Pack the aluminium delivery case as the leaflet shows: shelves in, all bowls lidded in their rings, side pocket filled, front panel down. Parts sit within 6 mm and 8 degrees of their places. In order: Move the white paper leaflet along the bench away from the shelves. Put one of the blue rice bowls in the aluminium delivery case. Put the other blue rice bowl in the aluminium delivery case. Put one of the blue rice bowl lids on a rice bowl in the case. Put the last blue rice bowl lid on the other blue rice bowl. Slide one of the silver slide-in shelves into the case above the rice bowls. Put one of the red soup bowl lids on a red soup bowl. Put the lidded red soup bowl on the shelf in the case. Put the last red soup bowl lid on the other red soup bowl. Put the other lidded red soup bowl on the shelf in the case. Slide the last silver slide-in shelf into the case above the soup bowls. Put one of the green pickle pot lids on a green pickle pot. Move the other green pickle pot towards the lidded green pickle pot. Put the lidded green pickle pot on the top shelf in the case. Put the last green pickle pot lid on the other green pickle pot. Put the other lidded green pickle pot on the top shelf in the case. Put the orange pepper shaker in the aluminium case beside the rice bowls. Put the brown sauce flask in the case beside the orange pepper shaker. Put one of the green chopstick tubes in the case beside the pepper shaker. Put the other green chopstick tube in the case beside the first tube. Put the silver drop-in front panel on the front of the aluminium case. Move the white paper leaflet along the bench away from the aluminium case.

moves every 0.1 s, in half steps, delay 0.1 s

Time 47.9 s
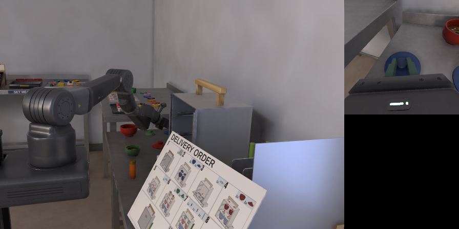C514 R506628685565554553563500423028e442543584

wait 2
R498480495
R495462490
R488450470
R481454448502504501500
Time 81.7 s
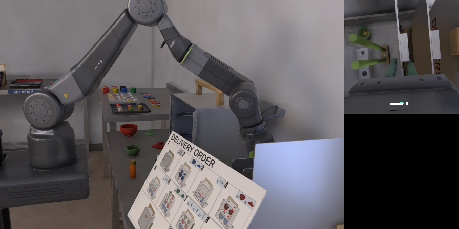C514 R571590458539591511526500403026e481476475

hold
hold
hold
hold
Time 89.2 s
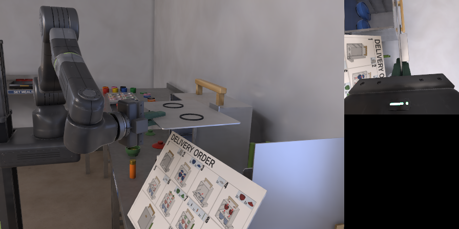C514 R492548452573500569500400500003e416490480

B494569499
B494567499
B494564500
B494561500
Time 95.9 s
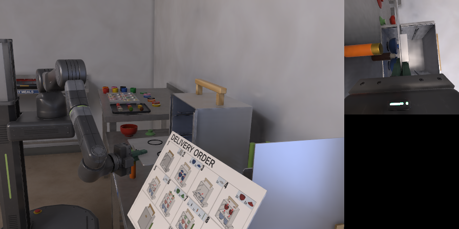C514 R477605527574500567500400500003e404530539

R509496505
R508496507500506500500
R508496507
R508498507500506500500
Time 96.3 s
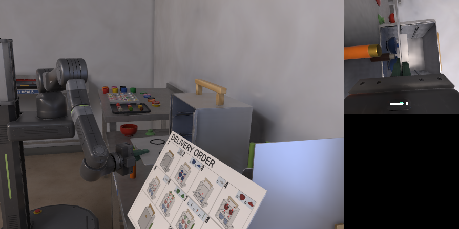C514 R478605528576500566500400500003e405530539

R507498509
R505498508500504500500
R504498506
hold
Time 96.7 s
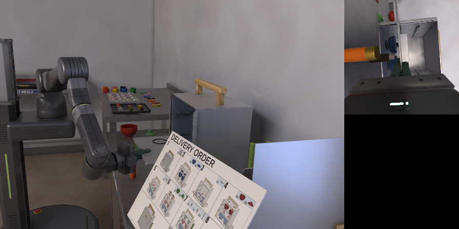C514 R480605530577500564500400500003e406528540

hold
hold
R514498507
R534496513
R548496516
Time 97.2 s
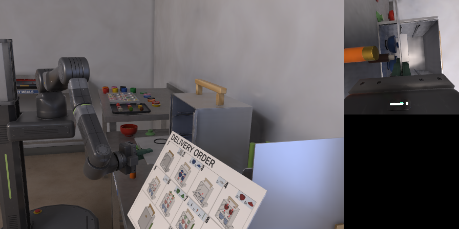C514 R482605531577500564500400500004e406528541

R551498517
R551498517
R551498517
R554498516
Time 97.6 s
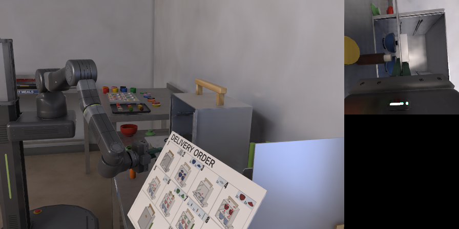C514 R494605534577500564500400500003e412531544

R554498516
R552498515
R551498517
R551498517
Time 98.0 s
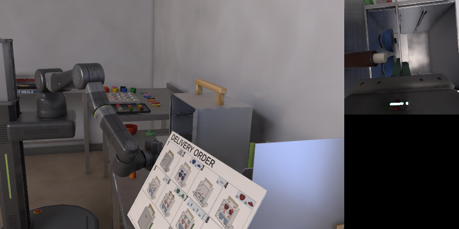C514 R506605537577500564500400500003e418534548

R551498517
R549498516
R548498514
R536498511
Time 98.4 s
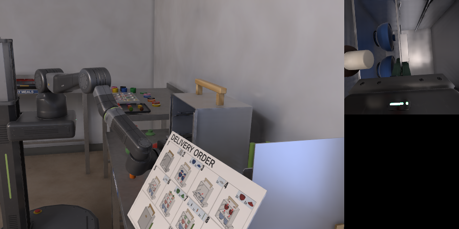C514 R517605540577500564500400500003e423539552

R522498508
R513498505
R513498505
R515498506
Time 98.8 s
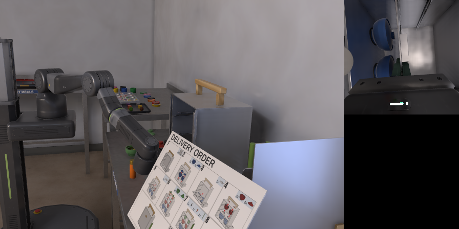C514 R523605542577500564500400500003e426542554

R513498505
hold
R501498503
R501498503500500500500
hold
R499498502
hold
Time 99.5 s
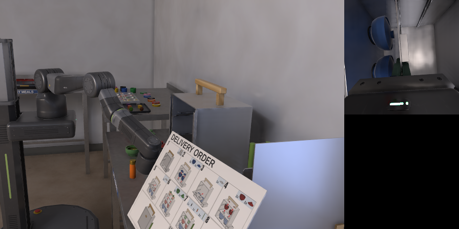C514 R525605542577500563500400500003e427543555

hold
hold
R497498501
hold
hold
hold
R499498502500500500512
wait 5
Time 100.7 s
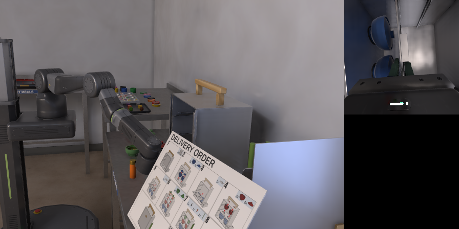C514 R525605542577500563500400500015e427543555

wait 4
R496496500
hold
hold
R497498501
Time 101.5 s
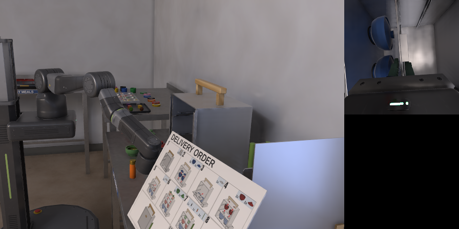C514 R525605542577500563500400500015e426543555

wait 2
R489498496
R478498485
R469498475
R464496471
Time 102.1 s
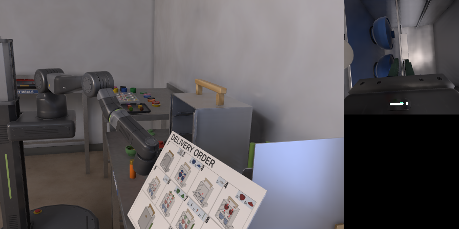C514 R522605540577500563500400500015e425543553

R456496469
R450496468
R448484480502502505500
R451462505504504512500
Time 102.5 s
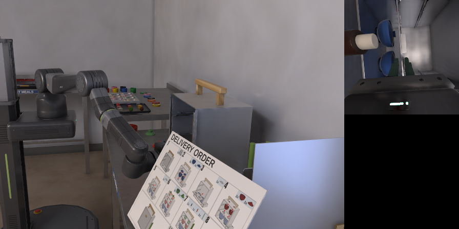C514 R512605533578500563501400499015e421541549

R458444533509506522500
R464442555513508533500
R466454573517512540500
R463468582518514548500
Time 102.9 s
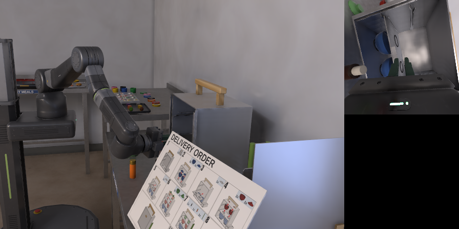C514 R504594541580511559520402491015e417518552

R456486588520514550500
R454502594520514550500
R454516594520514550500
R456524595520514550500
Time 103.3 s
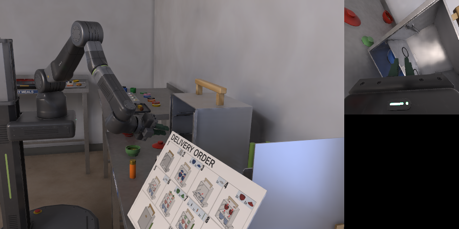C514 R495592560579533552552419473015e414495564

R458528595520514548500
R462528597520514548500
R466530596520512548500
R471530600518512548500
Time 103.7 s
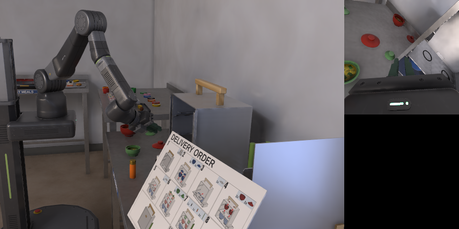C514 R486599581569552551573448455015e415483577

R479530601517514545500
R485528601516514542500
R493528598516510538500
R499528594515510533500
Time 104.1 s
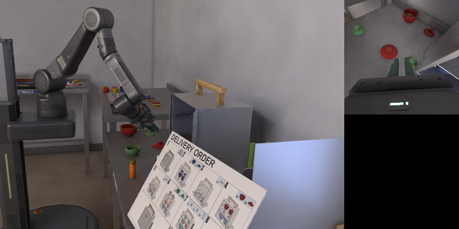C514 R482606603554566552580480443015e420479591

R501524577511508528500
R500516558507506520500
R501508532505504510500
R500502513
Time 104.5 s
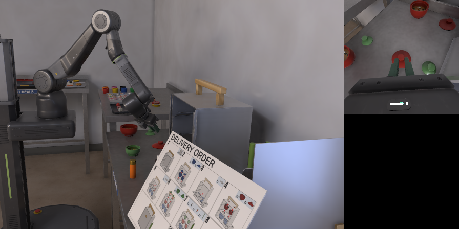C514 R483611618544571555578500437015e426481602

hold
R497498501
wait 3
R502510507500500500534
R506522513
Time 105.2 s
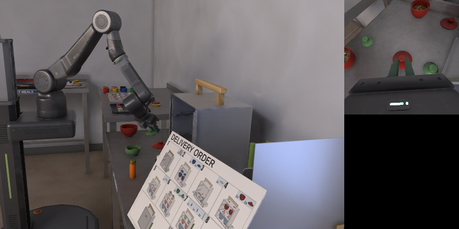C514 R483611618544571555578500437015e426481603

R509528516
R509528516
R509528516
R509526516
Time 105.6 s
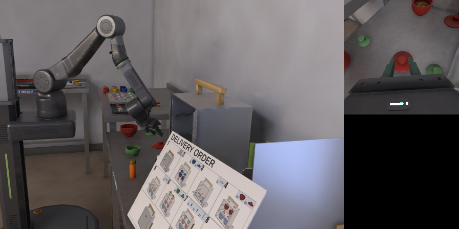C514 R485617622544571555578500437047e431486603

R508526514
R506526513
R507524511
R505522510
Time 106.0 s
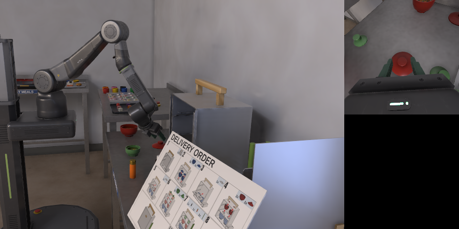C514 R487624625544571555578500437049e435491604

R504520508
R504516508
R502508505
R499502504
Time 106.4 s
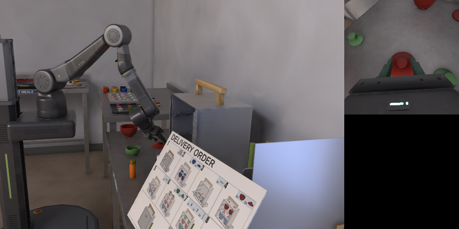C514 R489628626544571555578500437049e438495605

hold
hold
R497498501500500500460
R497498501500500500460
R498498499500500500460
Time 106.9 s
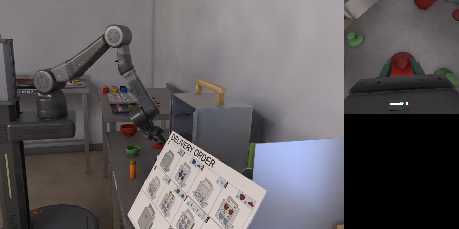C514 R489628626544571555578500437049e438495605

R498498499500500500463
hold
hold
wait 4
R499482502
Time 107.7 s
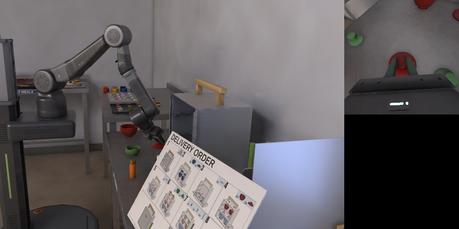C514 R489628626544571555578501437027e438495605

R496466505498498499500
R488460515499492497500
R478464526500488500500
R472470534500482500500
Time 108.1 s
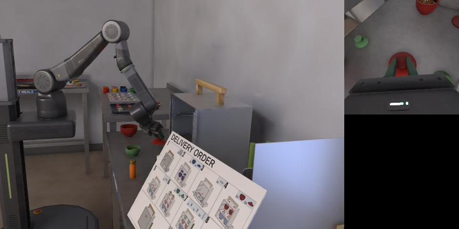C514 R487622628542571556580500440027e435491606

R466474540500480500500
R464476544500478500500
R461476547500476500500
R460476549500476500500
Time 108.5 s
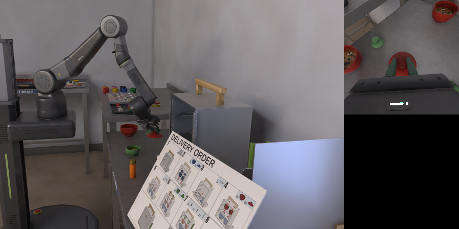C514 R480616637533571562588500453027e432485611

R460474549502476501500
R462474545502478501500
R464478540500478500500
R466480539500480500500
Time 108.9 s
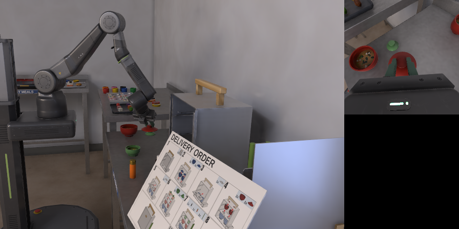C514 R472611647522571567595500469027e430481617

R466478539500480500500
R462476544500478500500
R458474548500476500500
R462476544500478500500
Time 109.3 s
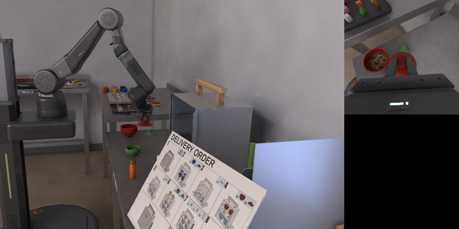C514 R464606656511571570599500485027e427477623

R473482533500482500500
R485490516
R494496504
hold
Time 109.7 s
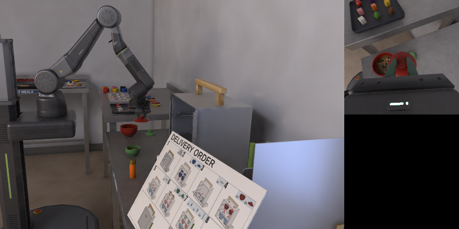C514 R460603662503571570600500495027e424474629

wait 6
R497500501
hold
R500500500
hold
hold
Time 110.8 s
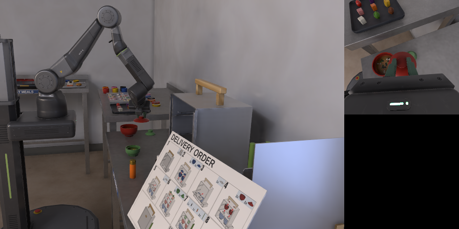C514 R460604661503571570600500495027e424474629

R481506506
R466514511
R456520514
R451522516
